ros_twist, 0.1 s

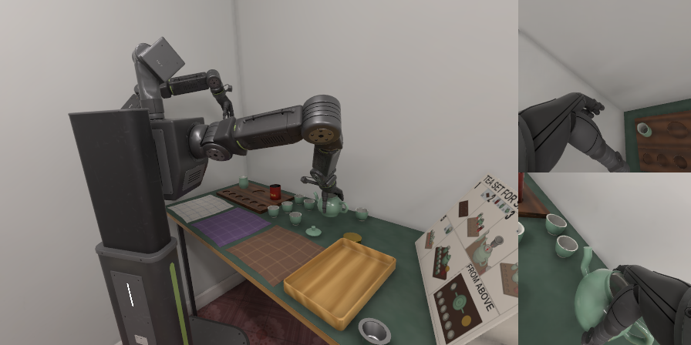R 349 -527 74, 0 0 -100, 94 -33 0, 81, tips 12 -6 103, 17 100 96, 3 95 103, -11 94 100, -24 93 82. L 568 -18 439, 0 0 -100, -100 0 0, 81, tips 13 10 103, 18 -89 104, 3 -90 105, -11 -90 102, -24 -88 86. Base. Camera -581 -550 483, 91 31 -27, 30 -95 -6

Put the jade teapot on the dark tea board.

right_twist: {linear: {x: -0.002, y: 0.005, z: 0.054}, angular: {x: 0.00, y: 0.00, z: 0.00}}
right_gripper: {position: 0.076}
right_thumb: {thumb_x: 0.000, thumb_y: 0.000, thumb_z: 0.000}
right_index: {index_x: 0.000, index_y: 0.000, index_z: 0.000}
right_middle: {middle_x: 0.000, middle_y: 0.000, middle_z: 0.000}
right_ring: {ring_x: 0.000, ring_y: 0.000, ring_z: 0.000}
right_little: {little_x: 0.000, little_y: 0.000, little_z: 0.000}
left_twist: {linear: {x: 0.000, y: 0.000, z: 0.000}, angular: {x: 0.00, y: 0.00, z: 0.00}}
left_gripper: {position: 0.081}
left_thumb: {thumb_x: 0.000, thumb_y: 0.000, thumb_z: 0.000}
left_index: {index_x: 0.000, index_y: 0.000, index_z: 0.000}
left_middle: {middle_x: 0.000, middle_y: 0.000, middle_z: 0.000}
left_ring: {ring_x: 0.000, ring_y: 0.000, ring_z: 0.000}
left_little: {little_x: 0.000, little_y: 0.000, little_z: 0.000}
cmd_vel: {linear: {x: 0.000, y: 0.000}, angular: {z: 0.00}}
